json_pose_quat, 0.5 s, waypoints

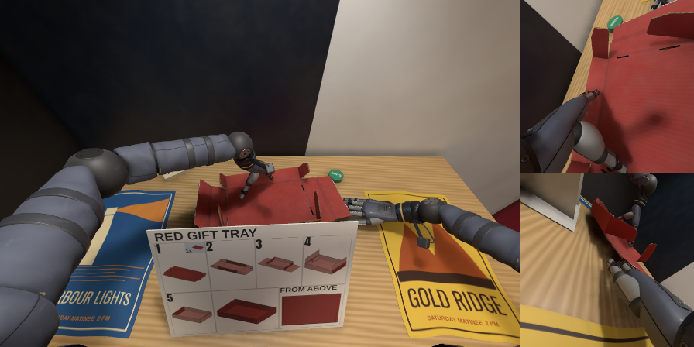R 476 -347 769, 10 24 -97, 35 90 26, 29, tips 56 104 74, 27 143 97, 4 153 102, -18 145 97, -39 121 88. L 567 25 853, -26 23 -94, -71 61 34, 96, tips 15 12 123, 26 -141 100, 5 -153 102, -18 -145 97, -39 -121 88. Base. Head 0 49. Camera 128 0 1441, 66 0 -75, 0 -100 0
{"right": {"position": [0.476, -0.347, 0.769], "rotation": [0.025, 0.184, 0.974, 0.128], "gripper": 0.029, "thumb": [0.056, 0.104, 0.074], "index": [0.027, 0.143, 0.097], "middle": [0.004, 0.153, 0.102], "ring": [-0.018, 0.145, 0.097], "little": [-0.039, 0.121, 0.088]}, "left": {"position": [0.567, 0.025, 0.853], "rotation": [0.071, 0.412, -0.895, -0.159], "gripper": 0.096, "thumb": [0.015, 0.012, 0.123], "index": [0.026, -0.141, 0.100], "middle": [0.005, -0.153, 0.102], "ring": [-0.018, -0.145, 0.097], "little": [-0.039, -0.121, 0.088]}, "base": [0.000, 0.000, 0.000], "head": [-0.001, 0.852]}

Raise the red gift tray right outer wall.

{"right": {"gripper": 0.030, "thumb": [0.055, 0.104, 0.074], "middle": [0.005, 0.153, 0.102], "little": [-0.040, 0.123, 0.085]}, "left": {"position": [0.560, 0.021, 0.878], "rotation": [0.062, 0.389, -0.909, -0.139], "thumb": [0.015, 0.013, 0.123], "index": [0.027, -0.143, 0.097], "middle": [0.004, -0.154, 0.101], "little": [-0.040, -0.122, 0.086]}, "head": [-0.001, 0.855]}
